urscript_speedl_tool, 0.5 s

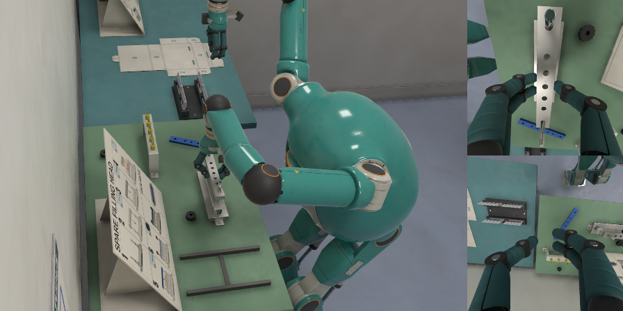R 17 913 1552, 0 100 0, 35 0 -94, 22, tips 0 -20 145, 12 19 147, -12 19 147. L 37 1108 1201, 2 100 1, -98 2 -22, 23, tips 0 21 145, 12 -19 147, -12 -19 147. Base. Camera 1202, 6 65 76, 100 -8 0

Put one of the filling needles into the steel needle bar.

speedl(in_tool([0.000, 0.000, 0.000, 0.00, 0.00, 0.00]), a=5) # right
rq_move(210) # right
set_thumb([0.000, 0.000, 0.000]) # right
set_index([0.000, 0.000, 0.000]) # right
set_middle([0.000, 0.000, 0.000]) # right
speedl(in_tool([0.060, -0.008, -0.092, 0.00, 0.00, 0.02]), a=5) # left
rq_move(172) # left
set_thumb([0.000, 0.018, 0.001]) # left
set_index([0.000, -0.020, 0.001]) # left
set_middle([0.000, -0.020, 0.001]) # left
set_base([0.000, 0.000, 0.000])
